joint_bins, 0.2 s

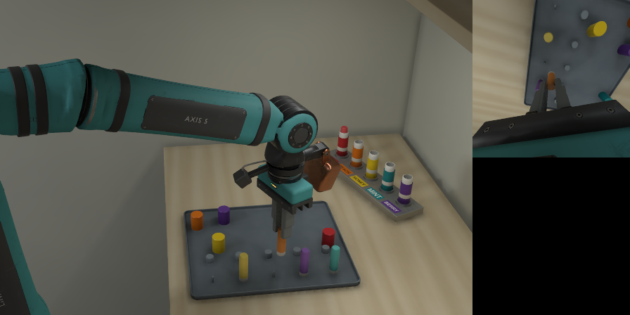R joints -34 -10 120 0 70 -7, 459 263 104, 0 0 -100, -64 77 0, 16. Camera 486 -692 823, -10 86 -51, 99 12 0

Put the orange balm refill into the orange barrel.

119 140 114 128 130 137 30
